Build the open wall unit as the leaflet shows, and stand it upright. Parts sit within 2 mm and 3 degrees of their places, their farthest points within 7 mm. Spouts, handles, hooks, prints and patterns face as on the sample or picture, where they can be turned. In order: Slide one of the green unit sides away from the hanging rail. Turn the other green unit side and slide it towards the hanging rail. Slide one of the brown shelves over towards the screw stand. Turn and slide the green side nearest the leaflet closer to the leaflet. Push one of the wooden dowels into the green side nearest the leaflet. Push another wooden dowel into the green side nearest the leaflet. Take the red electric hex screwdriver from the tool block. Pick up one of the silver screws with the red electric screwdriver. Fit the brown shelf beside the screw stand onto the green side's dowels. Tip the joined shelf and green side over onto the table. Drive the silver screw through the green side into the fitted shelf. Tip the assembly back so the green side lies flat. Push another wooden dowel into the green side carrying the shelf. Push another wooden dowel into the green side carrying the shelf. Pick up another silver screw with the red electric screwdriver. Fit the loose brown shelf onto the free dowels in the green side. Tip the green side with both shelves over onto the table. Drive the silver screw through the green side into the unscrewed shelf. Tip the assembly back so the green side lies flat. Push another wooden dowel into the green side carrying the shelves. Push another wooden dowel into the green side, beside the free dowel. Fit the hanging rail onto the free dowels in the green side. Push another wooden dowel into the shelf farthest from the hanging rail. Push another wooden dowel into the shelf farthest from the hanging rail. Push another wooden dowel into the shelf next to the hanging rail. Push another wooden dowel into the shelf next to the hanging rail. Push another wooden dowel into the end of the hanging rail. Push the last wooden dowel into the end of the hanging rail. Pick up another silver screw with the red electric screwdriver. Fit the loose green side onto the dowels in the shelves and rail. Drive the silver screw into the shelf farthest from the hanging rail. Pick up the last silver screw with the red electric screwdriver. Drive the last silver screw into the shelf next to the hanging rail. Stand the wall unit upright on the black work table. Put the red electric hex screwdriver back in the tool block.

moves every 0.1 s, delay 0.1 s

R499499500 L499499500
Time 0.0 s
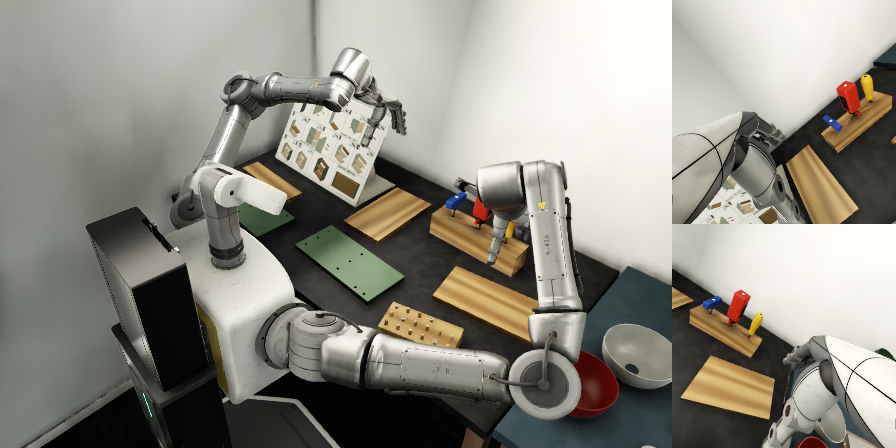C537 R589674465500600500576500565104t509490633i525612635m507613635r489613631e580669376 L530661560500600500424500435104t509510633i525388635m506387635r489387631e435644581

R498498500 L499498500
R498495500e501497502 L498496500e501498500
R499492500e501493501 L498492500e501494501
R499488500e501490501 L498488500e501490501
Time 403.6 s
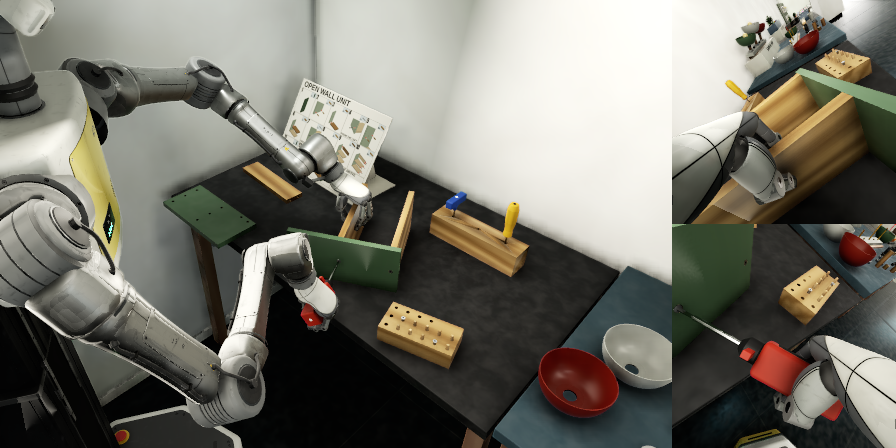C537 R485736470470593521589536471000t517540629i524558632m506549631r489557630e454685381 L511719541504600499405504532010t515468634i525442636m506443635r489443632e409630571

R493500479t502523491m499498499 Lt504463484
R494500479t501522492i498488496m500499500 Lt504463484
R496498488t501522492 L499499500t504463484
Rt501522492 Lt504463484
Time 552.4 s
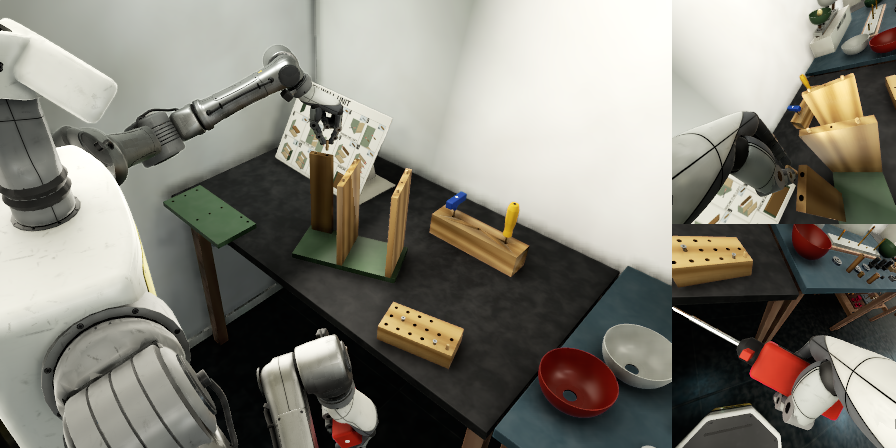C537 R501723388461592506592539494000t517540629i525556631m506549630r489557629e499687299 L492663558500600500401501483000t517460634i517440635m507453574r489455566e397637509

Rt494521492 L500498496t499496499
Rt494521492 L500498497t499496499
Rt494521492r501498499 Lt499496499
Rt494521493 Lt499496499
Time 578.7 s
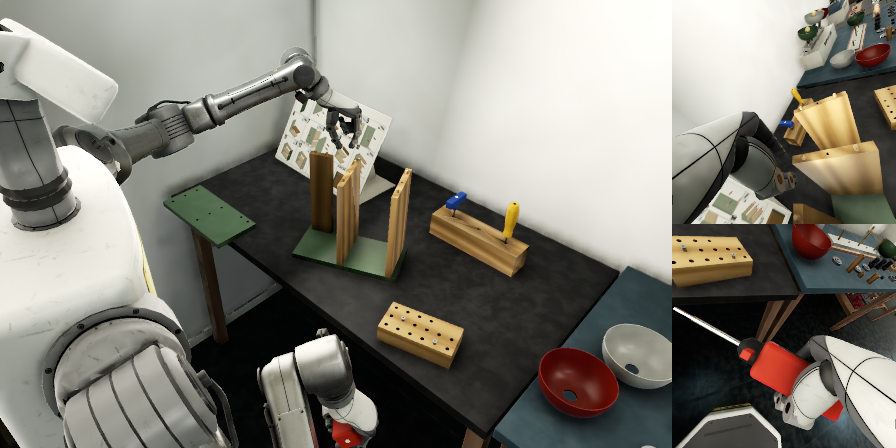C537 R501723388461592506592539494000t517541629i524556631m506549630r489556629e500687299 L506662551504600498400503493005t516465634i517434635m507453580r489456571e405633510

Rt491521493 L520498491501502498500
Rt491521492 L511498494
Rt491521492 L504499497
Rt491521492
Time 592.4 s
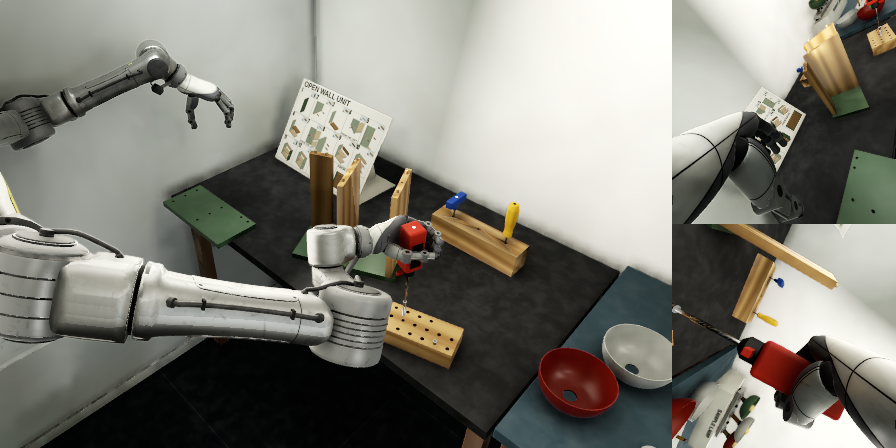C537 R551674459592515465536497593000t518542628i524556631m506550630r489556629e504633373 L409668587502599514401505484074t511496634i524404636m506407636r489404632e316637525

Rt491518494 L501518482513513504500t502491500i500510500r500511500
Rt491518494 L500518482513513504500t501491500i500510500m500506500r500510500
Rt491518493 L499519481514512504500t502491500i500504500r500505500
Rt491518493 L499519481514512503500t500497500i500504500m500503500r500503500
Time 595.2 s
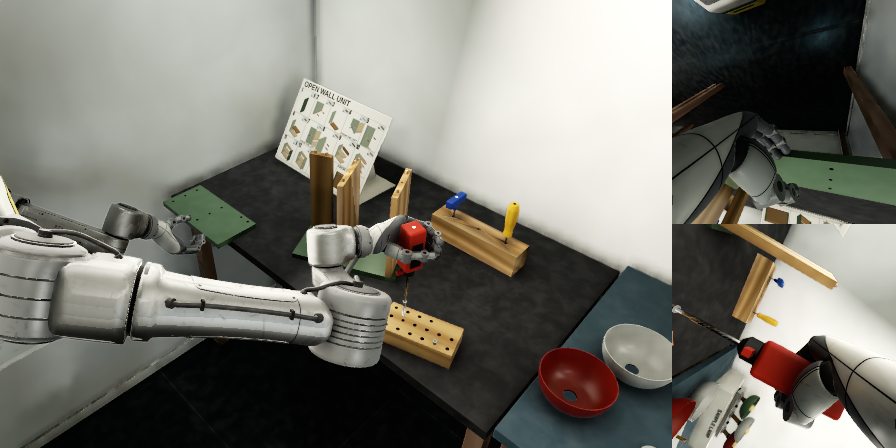C537 R551674459592515465536497593000t518542628i524556631m506550630r489556629e504633373 L394731547546517587468411534044t514479634i524419635m506419635r489419632e287665496

Rt490517494 L493511507513510508500
Rt490518494 L493511507513510509500
Rt491518494 L494510508513510509500
Rt490518494 L494510508512510508500
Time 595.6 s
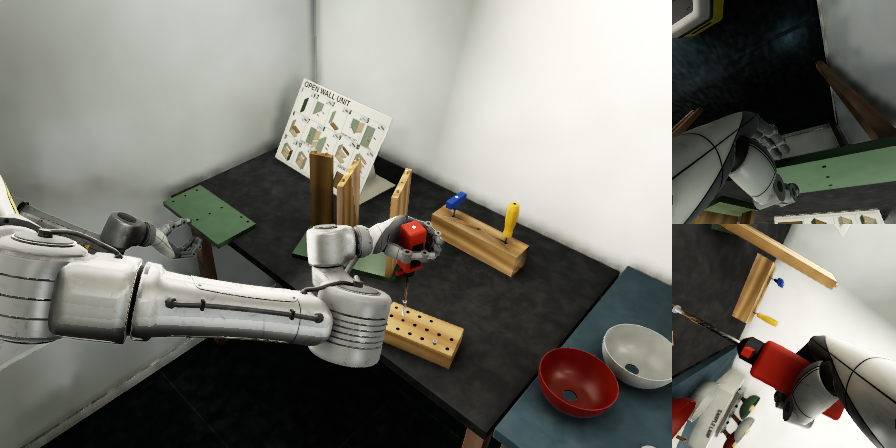C537 R551674459592515465536497593000t518542629i524556631m506550630r489556629e504633373 L392735550556508583483404521044t514479634i524419635m506419635r489419632e288666496

Rt491518494 L494510507511510508500
Rt491518494 L495508505510509507500
Rt491518493 L496506504508506505500
Rt491518493 L496504503506504504500
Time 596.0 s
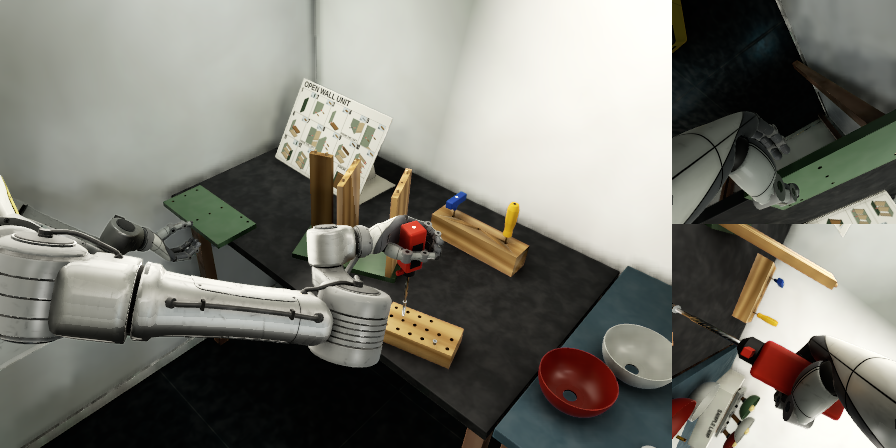C537 R551674460592515465536497593000t518542629i524556631m506550630r489556629e504633373 L390739553567501574497400505044t514479634i524419635m506419635r489419632e288667495

Rt491518494 L498502502504503503500
Rt490517494 L499501501503502501500
Rt490517494 L499501500502501501500
Rt490518494 L499500500501501501500
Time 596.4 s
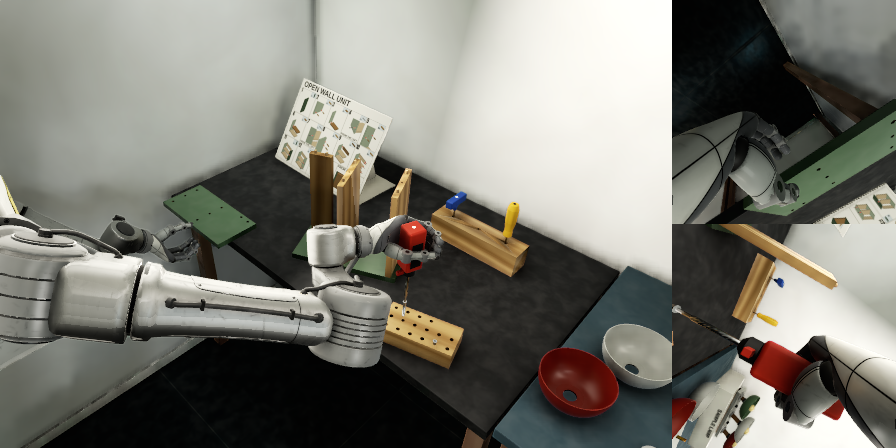C537 R551674459592515465536497593000t518542628i524556631m506550630r489556629e504633373 L389741554569500572500400501044t514479634i524419635m506419635r489419632e289668494

Rt490517494
Rt490517494
Rt490518494
Rt490518494
Rt490518494
Rt491518494 L499499499
Rt491518494 L498499500
Rt491518494
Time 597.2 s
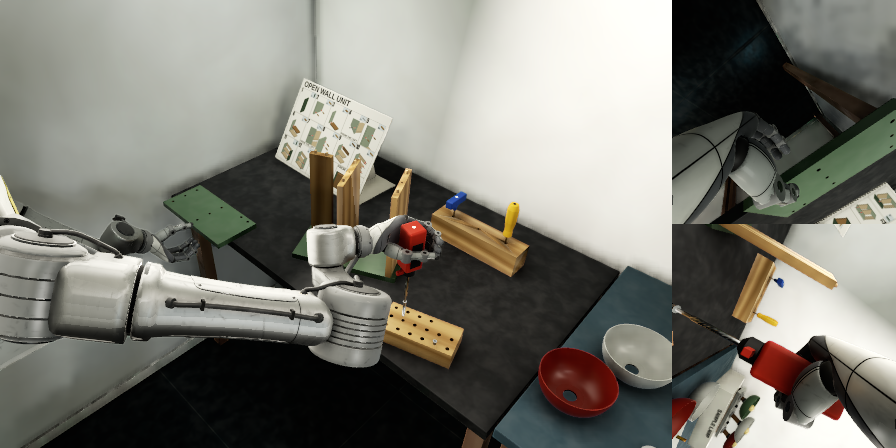C537 R551674459592515465536497593000t518542629i524556631m506549630r489556629e504633373 L389741554570500572500400500044t514479634i524419635m506419635r489419632e289668494

Rt491518493
Rt491518493
Rt490518494
Rt490517494 L500499499t500498500r500502500
Rt490517494 L502499502t501495500i500503501m500504501r500505500
Rt490517494 L505499505t501495500r500506500
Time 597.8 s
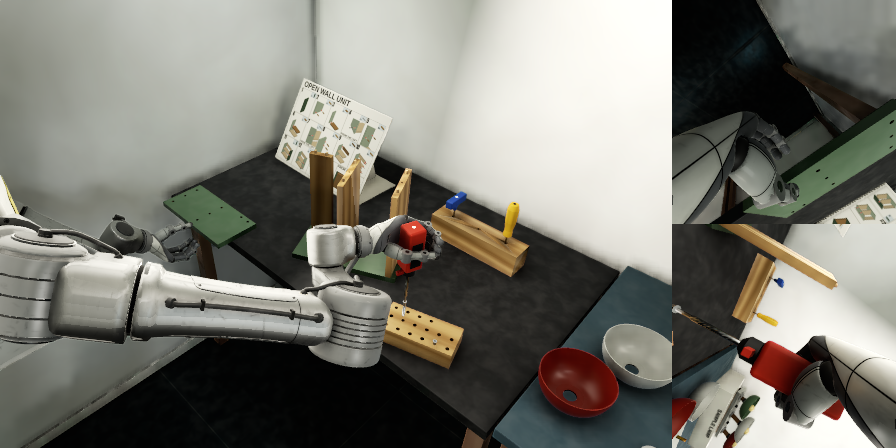C537 R551674459592515465536497593000t518542628i524556631m506549630r489556629e504633373 L389741554570500572500400500043t514478634i524419635m506419635r489420632e289667494

Rt490517494 L509499510t501495500i500504500m500505500r500505500
Rt490517494 L512499513t500499500i500502500m500501500
Rt490517494 L514499514t500496499i500503499m500502499
Rt490517494 L512499512t500499500i500502500m500502500
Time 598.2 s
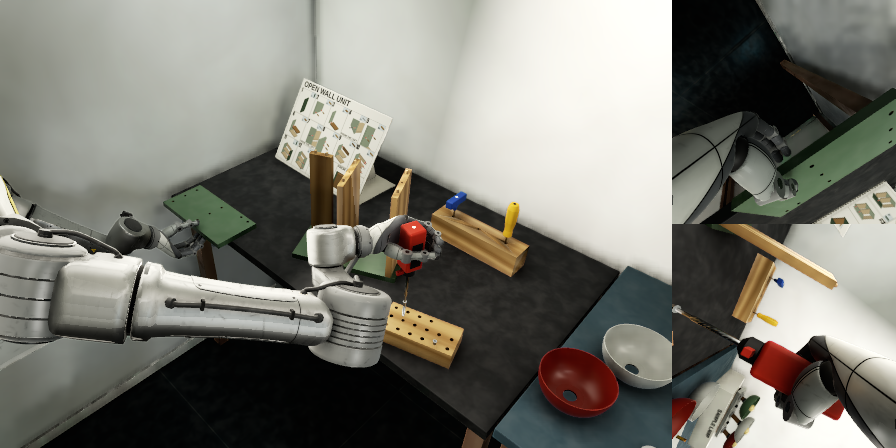C537 R551674460592515465536497593000t518542628i524556631m506549630r489556629e504633373 L394741560570500572500400500034t515474634i524423636m506424635r489426632e293668496

Rt490517494 L509499510t500498500m500501500
Rt490517494 L507499507t500497500i500502500m500501500
Rt490517494 L505499505t500501500
Rt490517494 L503499503t500501500
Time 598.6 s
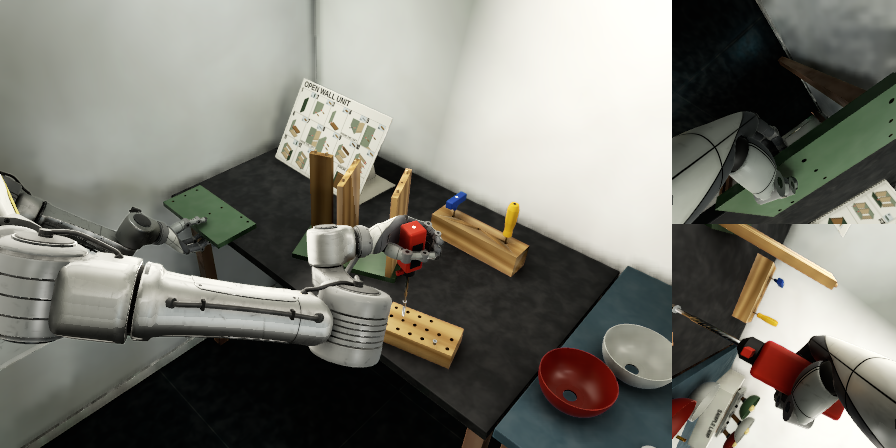C537 R551674460592515465536497593000t518542628i524556631m506549630r489556629e504633373 L398741564570500572500400500029t515471634i524426635m506426635r489426632e298669498

Rt490517494 L501499501
Rt490517494
Rt490517494
Rt490517494
Rt490517494 Lm500501500r500502500
Rt490517494 Lt501496500i500504500m500504500r500505500
Rt490517494 Lm500505500r500506500
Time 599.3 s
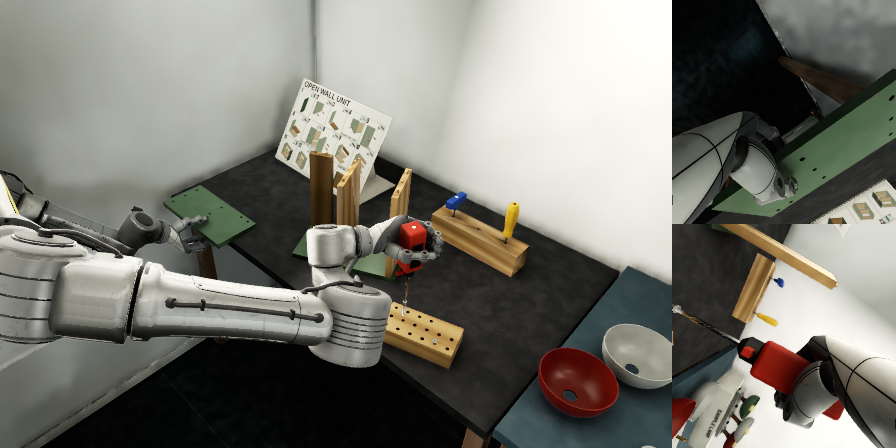C537 R551674459592515465536497593000t518542628i524556631m506549630r489556629e504633373 L398741565570500572500400500029t515472634i524427635m506426635r489426632e299669499

Rt490517494 Lt501496500i500504500m500505500r500506500
Rt490517494 Lt501496500i500504500m500505500r500506500
Rt490517494 Li500504500m500505500r500506500
Rt490517494 Lt501497500i500504500m500505500r500506500
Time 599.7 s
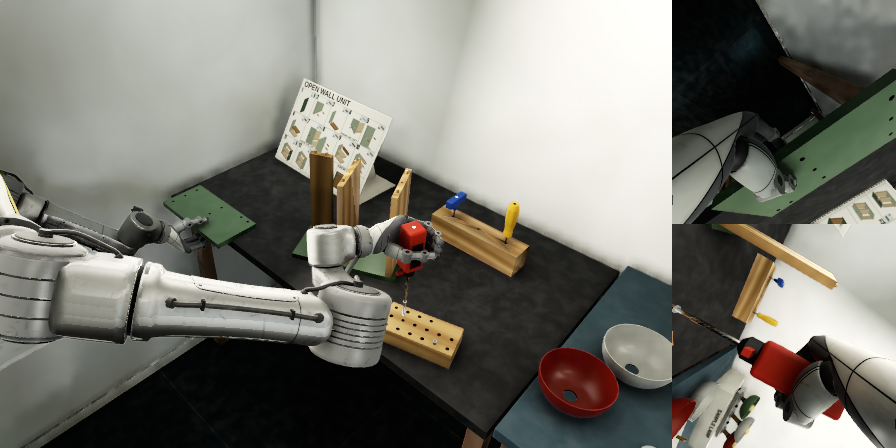C537 R551674459592515465536497593000t518542628i524556631m506549630r489556629e504633373 L398741565570500572500400500019t516467634i524432635m506432635r489434632e299669499

Rt490517494 Lt501496500i500504500m500505500r500501499
Rt490517494 Lt500501500i500504500m501500500
Rt490517494 Lm500499500
Rt490517494 Lt501488496i499505498m500505498r500502499
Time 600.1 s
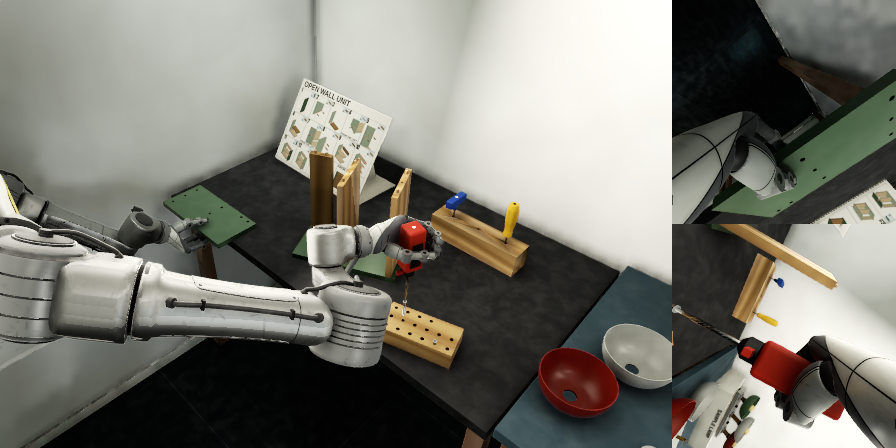C537 R551674460592515465536497593000t518542628i524556631m506549630r489556629e504633373 L398741565570500572500400500014t516466634i525436636m507435636r489436631e299669499

Rt490517494 Lt503473490i498513494m499509496r500503499
Rt490517494 Lt505463483i497520490m499512494r500505498
Rt490517494 Lt504464484r500506498
Rt490517494 Lt504465484i498519492
Rt490517494 L498499497t504465484
Rt490517494 L496499495t504465484
Rt490517494 L494499493t504465484
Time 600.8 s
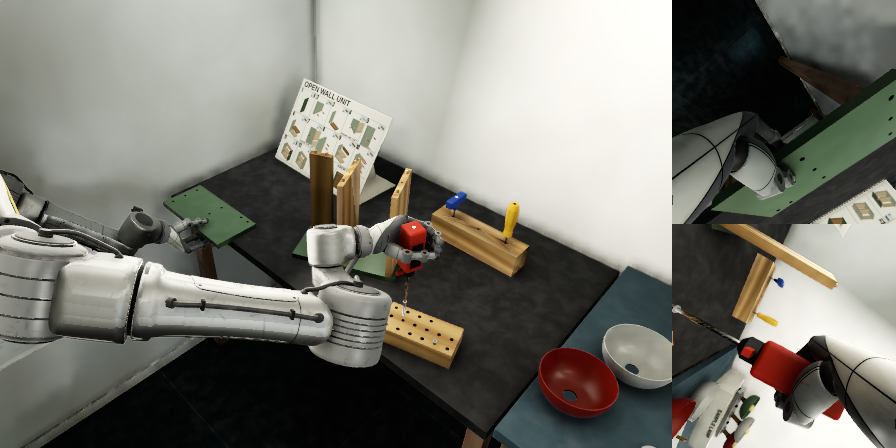C537 R551674459592515465536497593000t518542628i524556631m506549630r489556629e504633373 L398741564570500572500400500010t516463634i524437635m506437635r489437631e299669499

Rt490517494 L494499493500501499500t503465484
Rt490517494 L495499494t503465484
Rt490517494 L496499496t503465484
Rt490517494 Lt503465484
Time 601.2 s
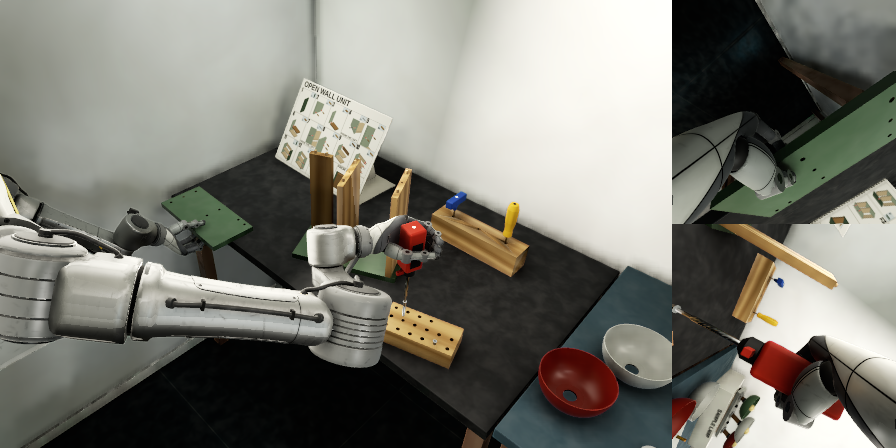C537 R551674459592515465536497593000t518542628i524556631m506549630r489556629e504633373 L396741562571500571500400500010t516463634i524437635m506437635r489437631e296669498

Rt490517494 Lt503465484
Rt490517494 Lt503465484
Rt490517494 Lt503465484
Rt490517494 Lt502470487i498516493m500510496r500505498
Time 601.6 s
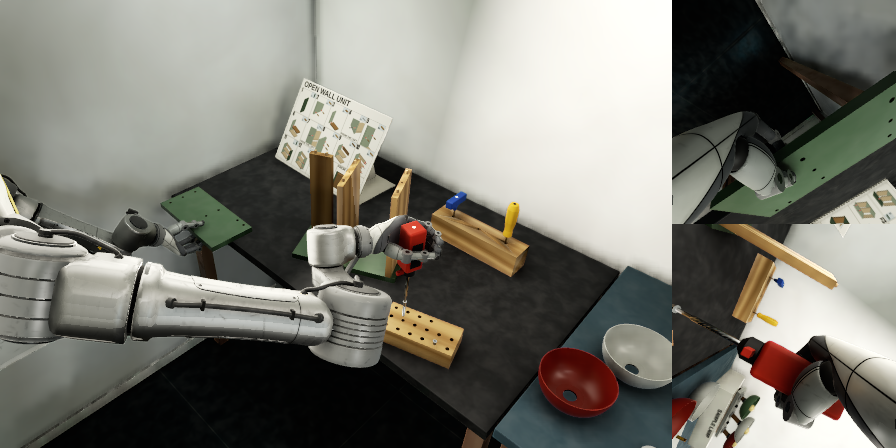C537 R551674459592515465536497593000t518542628i524556631m506549630r489556629e504633373 L396741562571500571500400500010t516463634i524437635m506437635r489437631e296669497

Rt490517494 Lt501487496i499507498m500504499r500502499
Rt490517494 Lt500501500i500499500m499500500r500499500
Rt490517494 Lm500499500
Rt490517494 Li500499500r500499500
Rt490517494 Lt500500499m500499500r500499500
Rt490517494 Lt500501500i500498500m500498500r500498500
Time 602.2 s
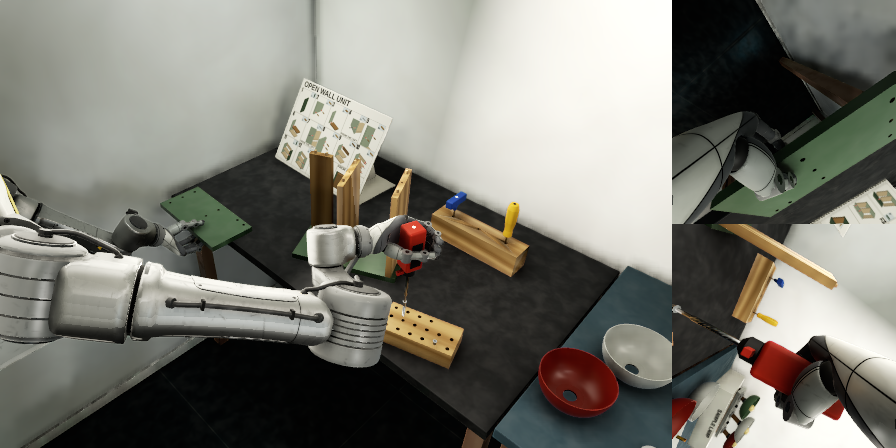C537 R551674460592515465536497593000t518542628i524556631m506549630r489556629e504633373 L396741562571500571500400500014t516466634i525435635m506435636r489435631e296669497

Rt490517494 Lt499505500i500494500m500494500r500494500
Rt490517494
Rt490517494 Lt500502500i500497500
Rt490517494
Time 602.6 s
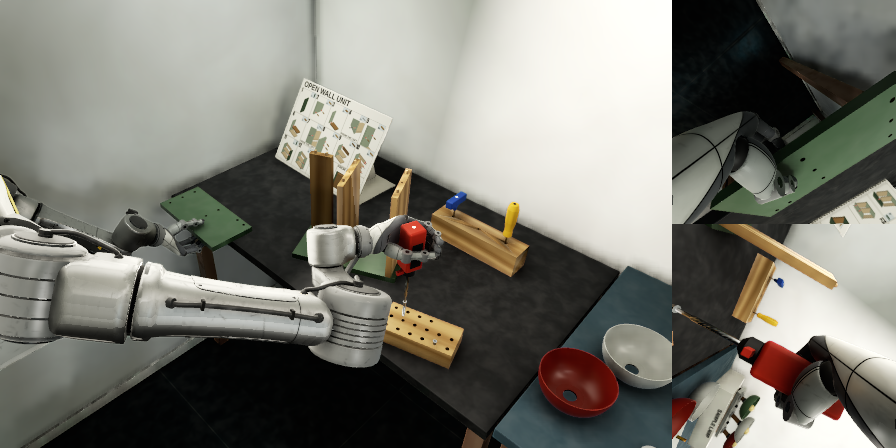C537 R551674459592515465536497593000t518542628i524556631m506549630r489556629e504633373 L396741562571500571500400500024t515470634i525430635m506429636r489429631e296669497

Rt490517494 L502498501m501500500
Rt490517494 L504498503500501500500
Rt490517494 L505499504500502500500
Rt490517494 L506499504500502500500
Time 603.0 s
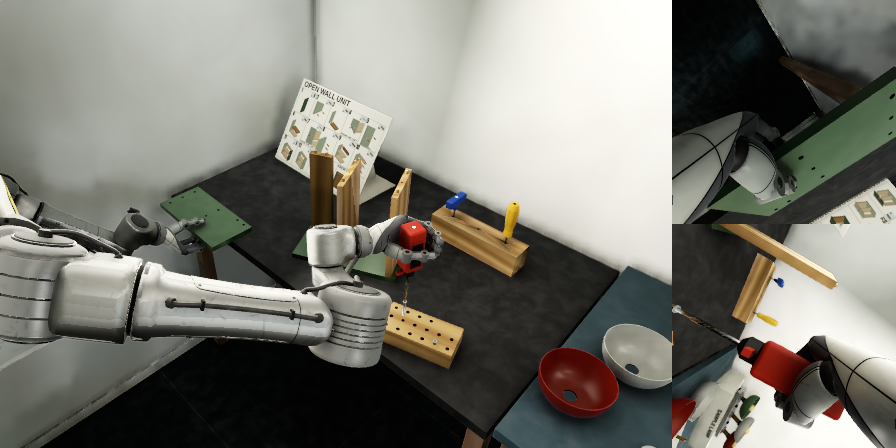C537 R551674459592515465536497593000t518542628i524556631m506549630r489556629e504633373 L397741563571500570500400500024t515469634i525430635m507429636r489429631e297669498

Rt490517494 L505498503
Rt490517494 L503498502500501500500
Rt490517494 L501499501
Rt490517494i498489496
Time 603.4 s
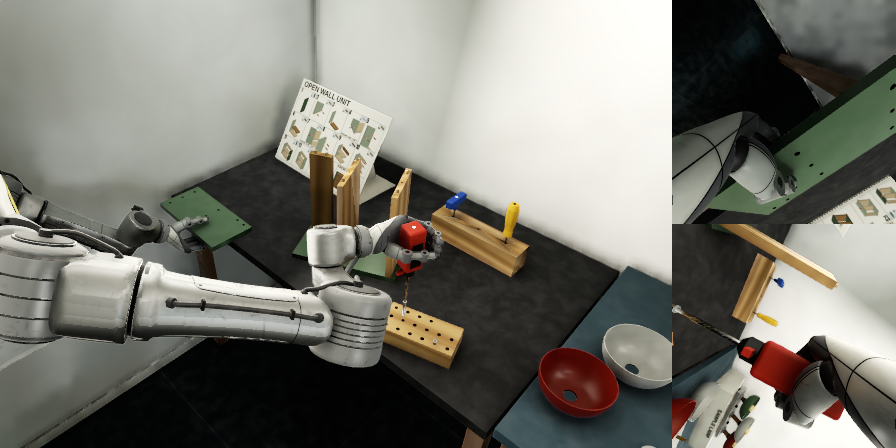C537 R551674460592515465536497593000t518542628i524556631m506549630r489556629e504633373 L399741565573500569500400500024t515469634i525430635m507429636r489429631e299669499

Rt490517494
Rt490517494
Rt490517494 Lm500502499r500501500
Rt490517494 Lt501497500i500503500m500505499r500504500
Rt490517494 Lt501496500i500504500m500505500r500505500
Rt490517494 Li500504500m500504500r500505500
Rt490517494 Lt500497500i500504500m500504500r500505500
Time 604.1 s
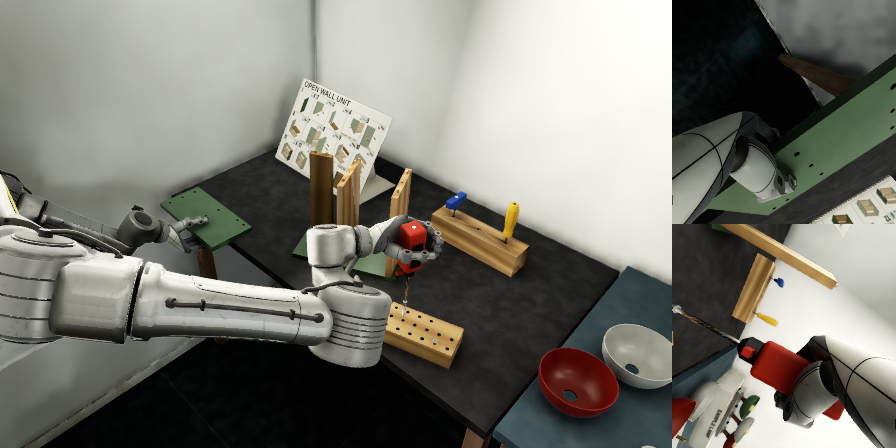C537 R551674459592515465536497593000t518542628i524556632m506549630r489556629e504633373 L399741565573500569500400500018t516467634i525432635m507433635r489432631e299669499

Rt490517494 Lt500497500i500504500m500505500r500505500
Rt490517494 Lt500501500i500505500m499500500r500501500
Rt490517494 Lt500498499i500502499m500501499r500501499
Rt490517494 Lt502482495i499508497m500505498r500503499
Rt490517494 Lt503469488i498515494m500510496r500504498
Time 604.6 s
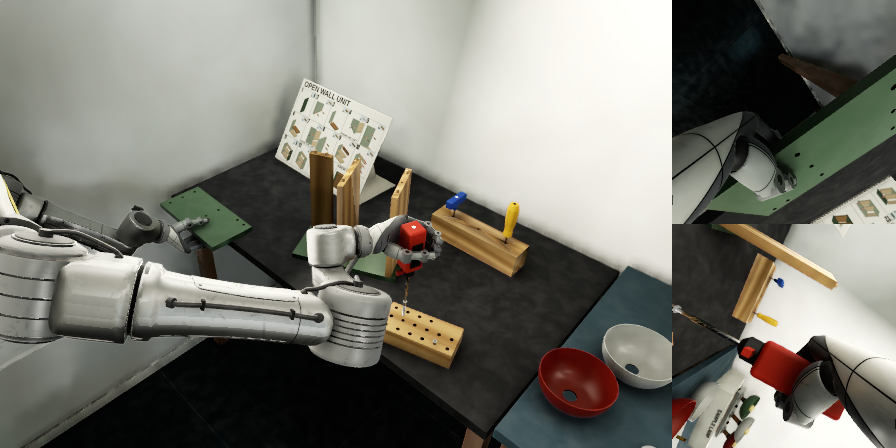C537 R551674460592515465536497593000t518542628i524556632m506549630r489556629e504633373 L399741564573500569500400500014t516466634i525436636m506435635r489436632e299669499

Rt490517494 Lt504464484i497519492m499512495r500506498
Rt490517494i498488495 Lt504466484
Rt490517494 Lt504465483i497520491m499512494
Rt490517494 Lt504465484
Rt490517494 Lt504466484
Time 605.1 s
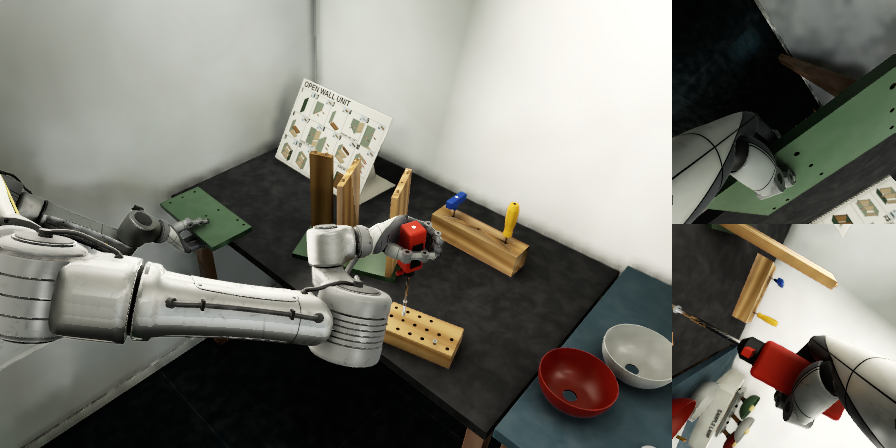C537 R551674459592515465536497593000t518542628i523556631m506549630r489556629e504633373 L399741565573500569500400500010t516463634i525437635m506436635r488436631e299669499

Rt490517494 L500496499t504466484
Rt490517494 L500493499t504465484
Rt490517494 L500489499t504466484
Rt490517494 L500486499t504466484
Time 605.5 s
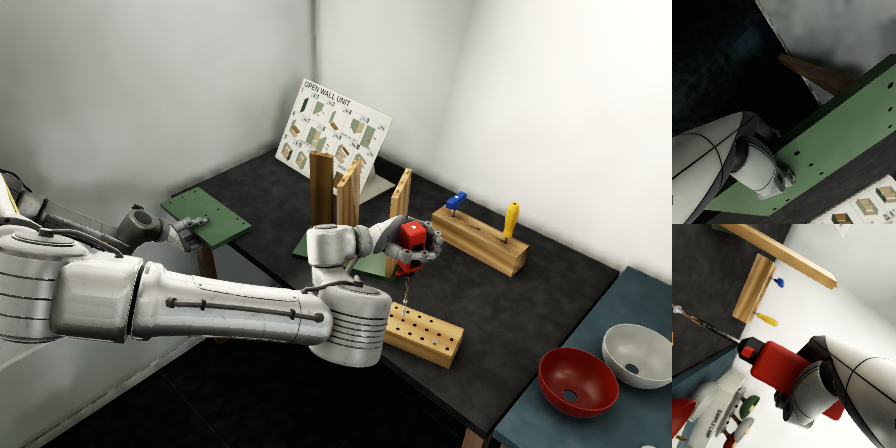C537 R551674460592515465536497593000t518542628i523556631m506549630r489556629e504633373 L399739564573500569500400500010t516463634i525437635m506437635r488437631e298667500

Rt490517494 L500485499501500500500t503466484
Rt490517494 L499487499t503466484i496521491
Rt490517494 L499490499t503466484
Rt490517494 L500492499t503466484m500512495
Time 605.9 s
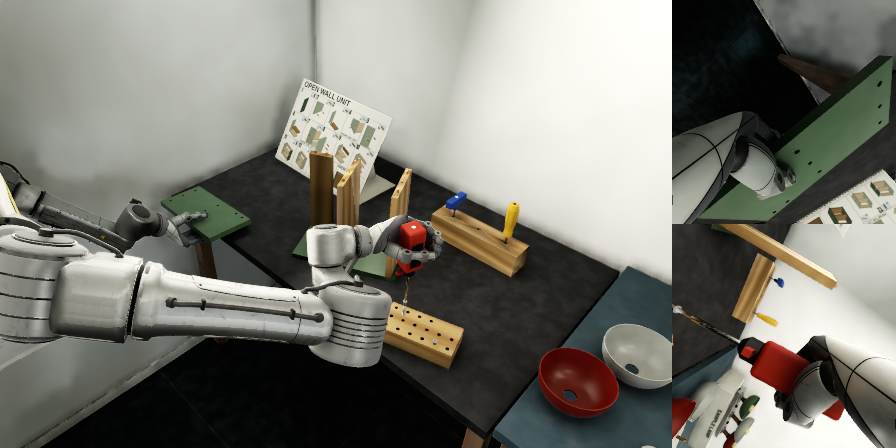C537 R551674460592514465536497593000t518542628i523556631m506549630r489556629e504633373 L399735564573500569500400500010t517462633i523435635m506437635r488438631e297664503

Rt490517494 L500495500t503467484i500523490
Rt490517494 Lt503467484
Rt490517494 Lt503467484
Rt490517494 Lt503466484i494520491
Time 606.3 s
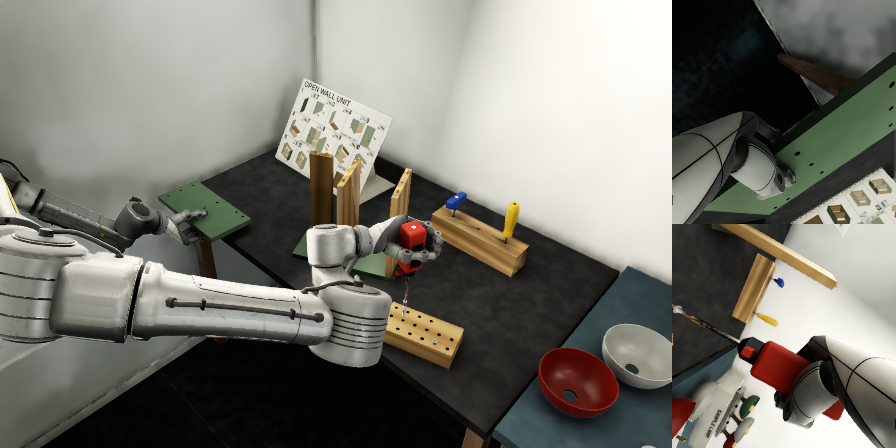C537 R551674460592515465536497593000t518542628i523556631m506549630r489556629e504633373 L399734565573500569500400500010t516463634i529438635m508437635r489436631e296662504

Rt490517494 Lt503465484r500506498
Rt490517494 L499496498t503465484
Rt490517494 L499494499t503465484
Rt490517494 L500492499t503465483i494520491
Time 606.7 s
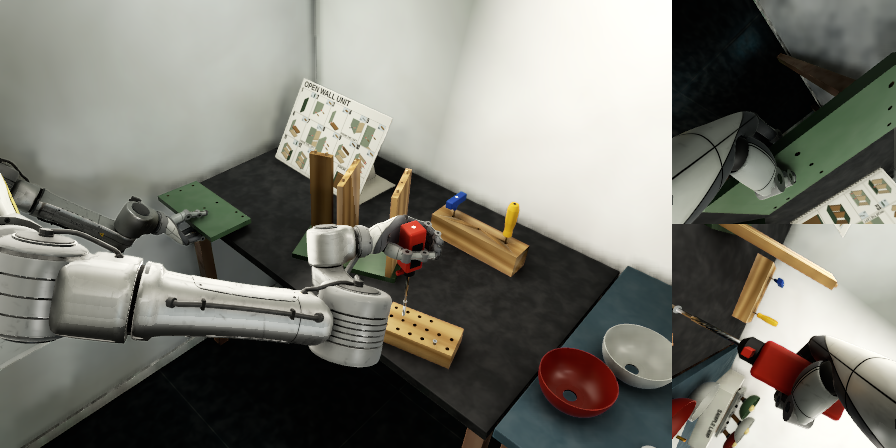C537 R551674460592515465536497593000t518542628i523556631m506549630r489556629e504633373 L399733565572500569500400500010t516463634i527437635m508437635r489437631e296662504

Rt490517494 L500490498t503465483
Rt490517494 L500490499t503465484
Rt490517494 L500490500t503466484i498523490
Rt490517494 L500492499t503466484
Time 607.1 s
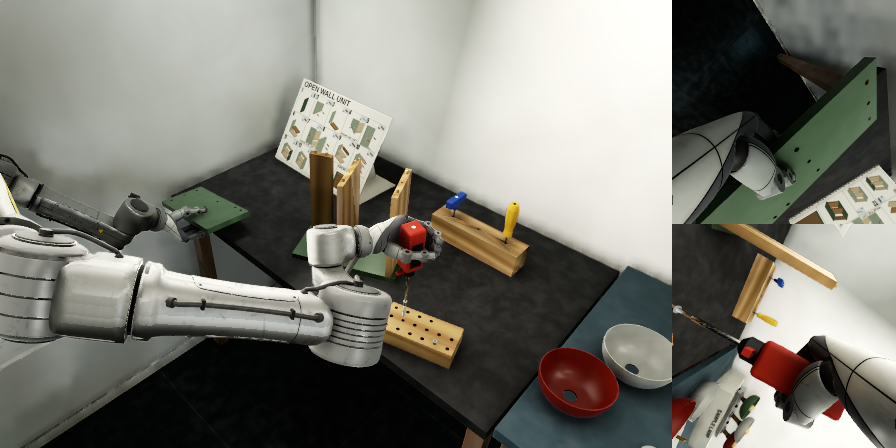C537 R551674460592514465536497593000t518542628i523556631m506549630r489556629e504633373 L399730565573500569500400500010t517462633i522435636m507437635r488440630e295660505

Rt490517494 L500494499t503467484
Rt490517494 Lt503467484
Rt490517494 Lt503467484
Rt490517494 L499498498t503467484r500501500
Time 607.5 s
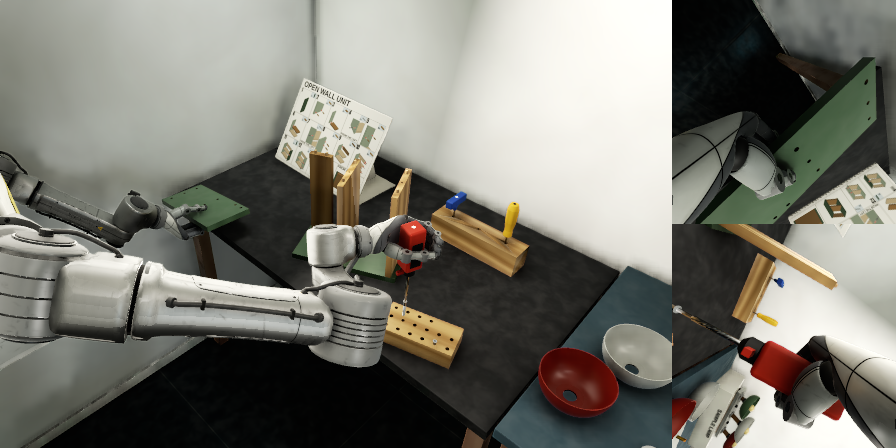C537 R551674460592515465536497593000t518542628i523556631m506549630r489556629e504633373 L399729565573500569500400500010t517462633i522435636m507437635r488440630e295658506

Rt490517494 Lt502467484
Rt490517494 Lt502467484r500502500
Rt490517494 Lt502467484
R499496498t490517494 L501495498t502467484
